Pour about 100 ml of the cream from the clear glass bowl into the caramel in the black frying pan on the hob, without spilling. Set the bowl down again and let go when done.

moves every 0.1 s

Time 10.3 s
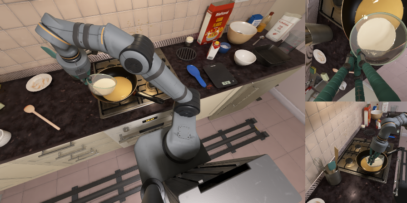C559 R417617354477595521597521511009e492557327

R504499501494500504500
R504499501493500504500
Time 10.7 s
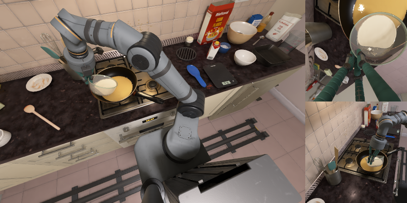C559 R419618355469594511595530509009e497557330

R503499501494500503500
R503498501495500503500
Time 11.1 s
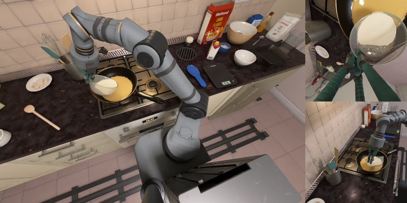C559 R419617356463593504593537506009e501557333

R503497502496500502500
R502497502496500502500
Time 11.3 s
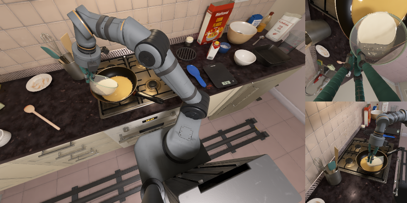C559 R420617357461592501592539505009e503557334

R502497502496501502500
R503496502496501502500
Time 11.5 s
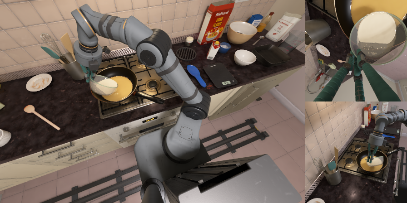C559 R420617357459591499591541503009e504557335

R504496503496500502500
R503497503496500502500
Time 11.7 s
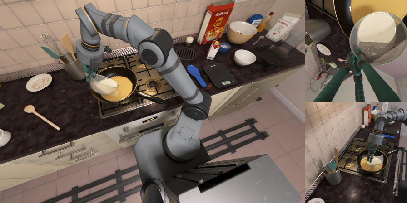C559 R421616358457590496590543502009e505557336

R503497503496500503500
R503497502496500503500
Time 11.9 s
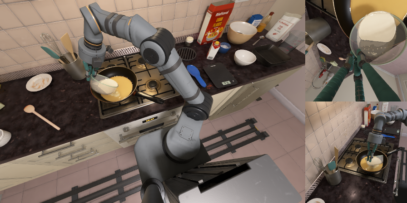C559 R421616359455589493589546500009e507558337

R503497502496500502500
R503497502496500502500
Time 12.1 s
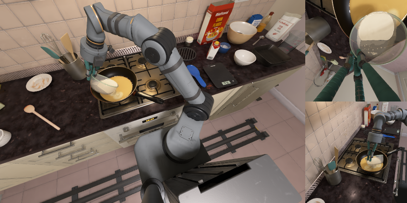C559 R421615359453588490588547499009e508558338

R502498502497500502500
R503498502497500501500e504505504
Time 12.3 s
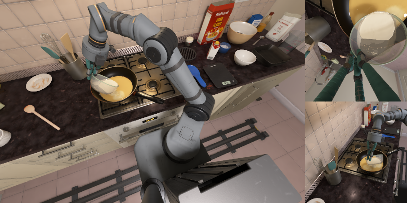C559 R422615360452587489587549498009e509558339

R502498501498500501500
R501498501498500501500
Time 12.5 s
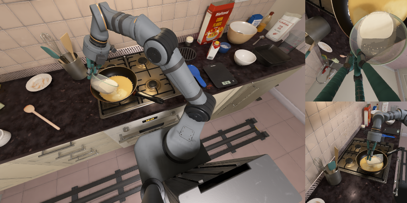C559 R422614360450586487587550498009e509559339

hold
R501499500
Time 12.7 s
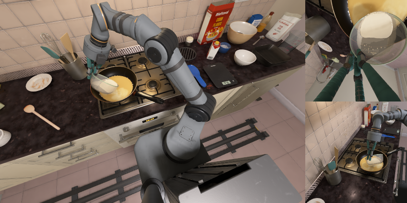C559 R422614360450586486587550497009e510559340

hold
hold
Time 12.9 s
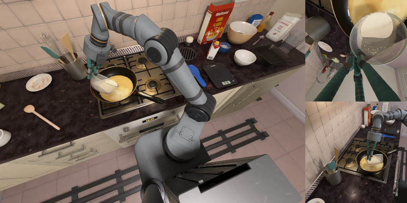C559 R422614360450586486587550497009e510559340

hold
hold
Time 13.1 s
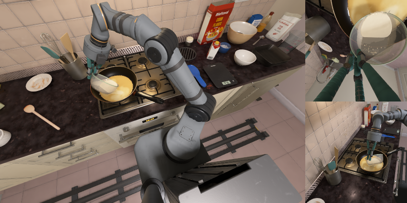C559 R422614360450586486587550497009e510559340

hold
R500499499500500499500
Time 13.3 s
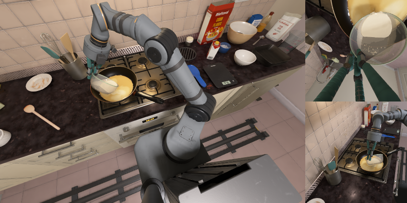C559 R422614360450586486587550497009e510559340

R499500497502500498500
R498501496504500496500
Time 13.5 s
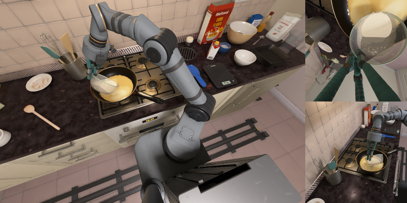C559 R422615359452587488587549498009e509559339

R497502494507500494500
R496503494508500494500
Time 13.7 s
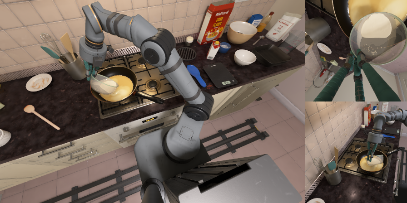C559 R421615358455589493589545501009e507558337

R496504494509500493500
R497504494509500492500
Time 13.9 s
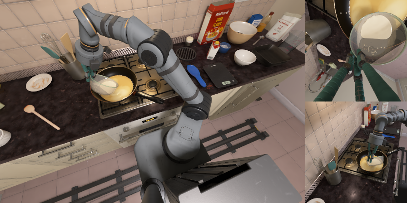C559 R420616357460592500592540504009e505558335

R496503494509499492500
R496502494509499492500
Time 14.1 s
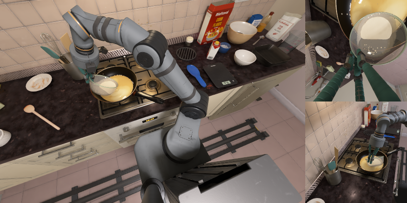C559 R419617356465594506594534507009e501557333

R496500495509500492500
R497498496509500493500
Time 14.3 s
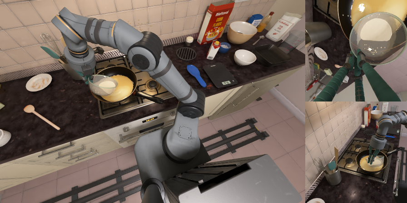C559 R419617355469594511595530508009e498557331

R498499497508500494500
R499499497507500494500
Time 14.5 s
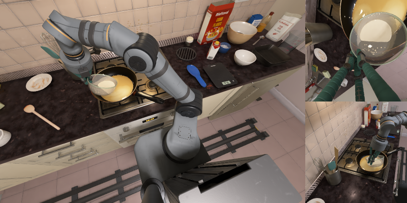C559 R418617354474595518596524511009e495557329

R499499498506500495500
R498499498505500496500
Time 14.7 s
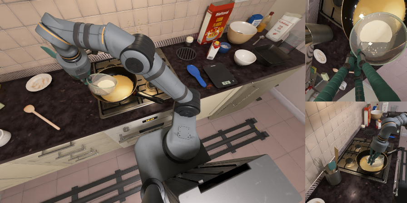C559 R418617354477595523597521511009e493557327

R499500498504500497500
R500500499503500497500
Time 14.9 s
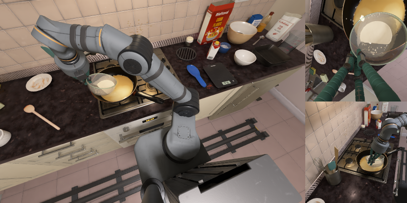C559 R417617353478594525597519512009e491557326

hold
hold
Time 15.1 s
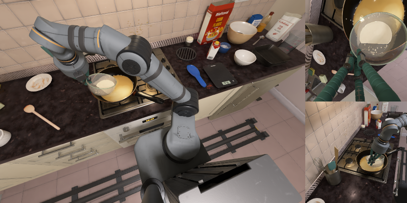C559 R417617353479594526598518512009e490557325

hold
hold
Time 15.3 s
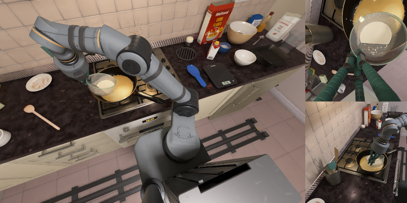C559 R417617353479594526598518512009e490557325

hold
hold
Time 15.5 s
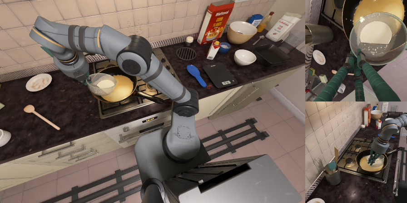C559 R417617353479594526598518512009e490557326

hold
hold
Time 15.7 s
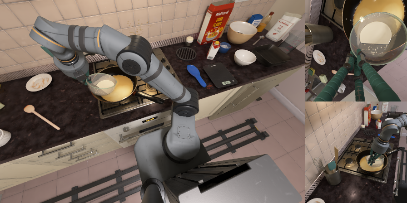C559 R417617353479594526598518512009e490557326

R502497507502500498500
R503495515503499497500
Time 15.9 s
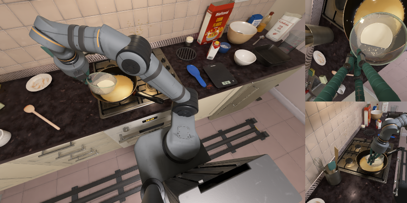C559 R418617356480594527598517513009e490557326

R503495523504498497500
R504496528505498496500
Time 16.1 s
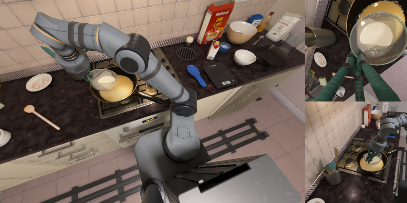C559 R418616361482594530598514515009e489557327

R505497534507497495500
R505498538508496494500
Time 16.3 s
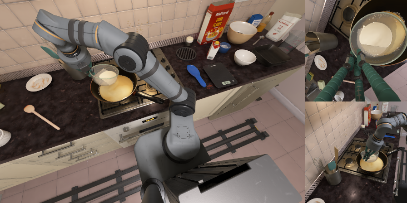C559 R419615369484593534598510518009e488557329

R505501541509496494500e493508511
R506502543510495494500
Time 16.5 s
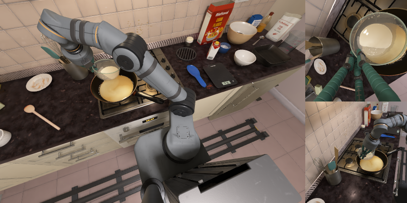C559 R420617378487591540598504521009e486559332

R507503543510495494500
R507503543510495494500
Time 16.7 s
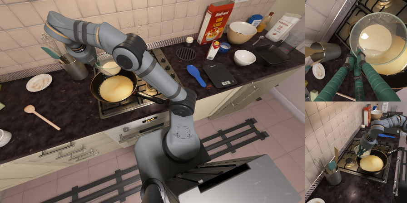C559 R421617387489588546597499525009e485561334

R506504543509495495500
R507504544508494496500
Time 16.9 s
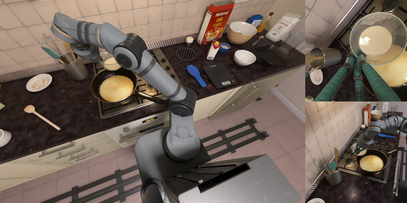C559 R422618394490586550596495528009e485562337

R507503545507494497500e502511517
R508504546505494498500
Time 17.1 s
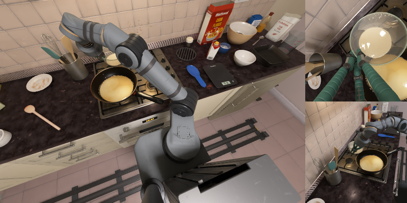C559 R423620407489583554594491533009e485565341

R507509543503495499500
R506515539502495499500
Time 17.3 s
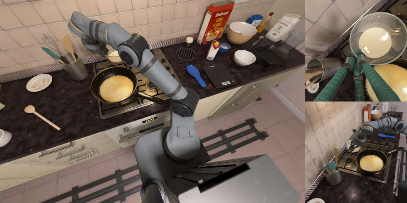C559 R425623416487583555592490537009e486567346

R504522532501496499500
R504527524501497499500
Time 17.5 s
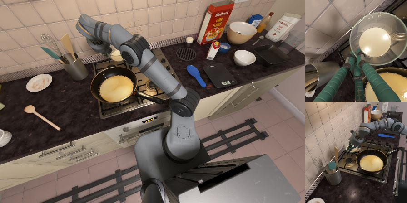C559 R426628423486583554591490540009e486570350

R503528515501498500500
R502526508500498500500
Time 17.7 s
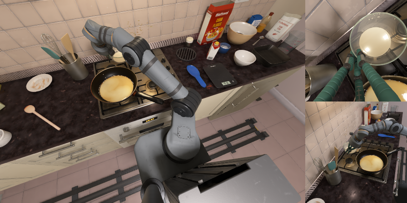C559 R426634426484582554591490541009e487573352

R500520502e503514502
R500517500e500511501
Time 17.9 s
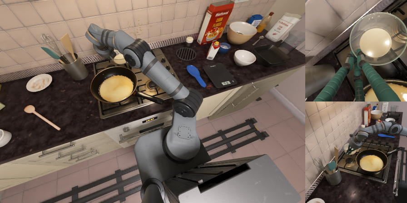C559 R426639426484583554590490542009e487576353

R500513499e499508500
R501509499
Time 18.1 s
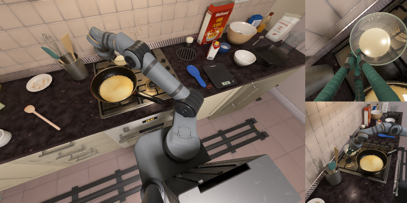C559 R426642426484583554590490542009e487578353

R501505499501500499500
R500501499
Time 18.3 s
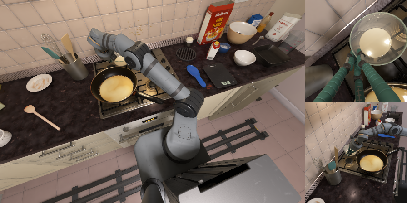C559 R426642426485582555590489542009e487579353

hold
R500500500
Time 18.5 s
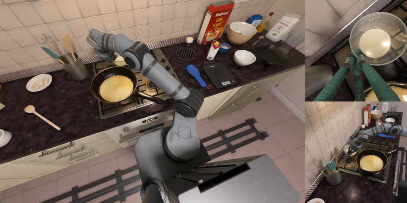C559 R426642426485582555590489542009e487579353

R500501500500500501540
R500501500500500501540
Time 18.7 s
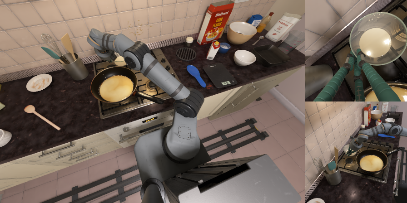C559 R426642426484582555590490542011e487579353

R500501500500500501540
R500500500500500500540
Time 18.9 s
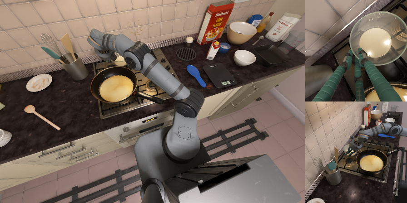C559 R426643426484582555590490542024e487579353

R501500500500500500540
R500500500500500500540
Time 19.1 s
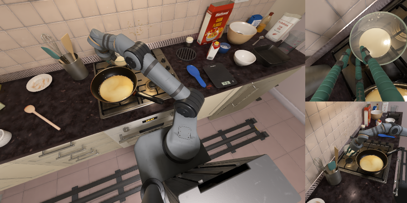C559 R426642426484582555590490542042e487579353

R500500500500500500532
hold
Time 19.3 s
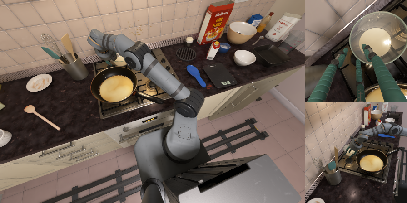C559 R426643426484582555590490542060e487579353

hold
hold
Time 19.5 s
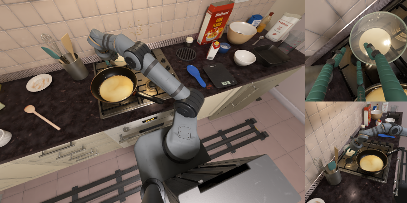C559 R426642426484582555590490542070e487579353

hold
hold
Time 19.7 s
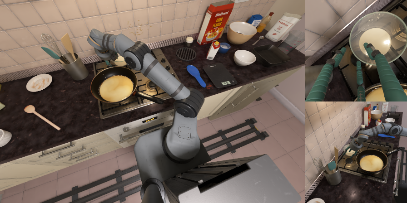C559 R426642426484582555590490542069e487579353

hold
hold
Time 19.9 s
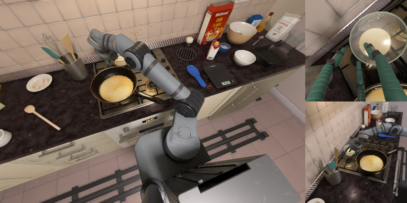C559 R426642426484582555590490542070e487579353

R500499500
R501496497
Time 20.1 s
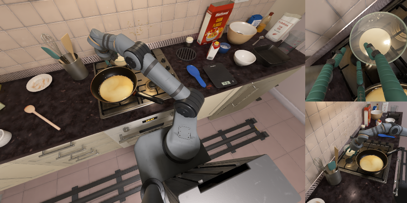C559 R426642426484582555590490542070e487579353

R502491494
R503485490
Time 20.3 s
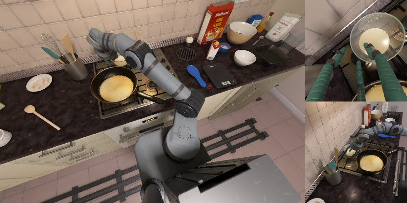C559 R427640425484582555590490542070e488577352

R504481488
R504475485
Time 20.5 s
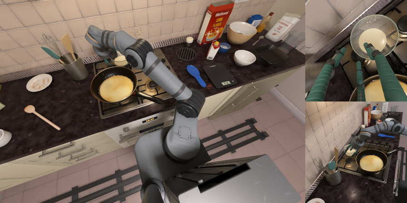C559 R428635422484582555590490542070e489574351

R504469483
R504465484
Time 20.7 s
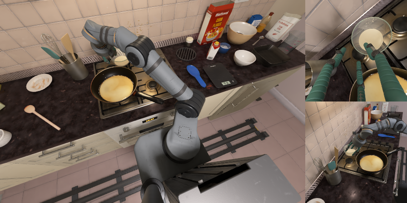C559 R429628418484582555590490542070e491570348

R503465486
R503470489
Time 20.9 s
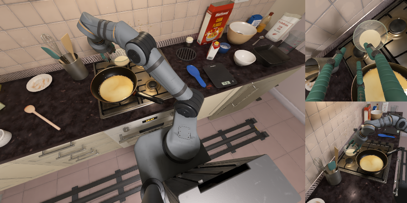C559 R429620415484582555590490542070e492566346

R503475492
R502482494e500496497
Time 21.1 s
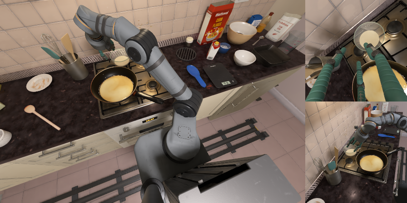C559 R430615414484582555590490542070e493563345

R501488496e500499498
R500494498
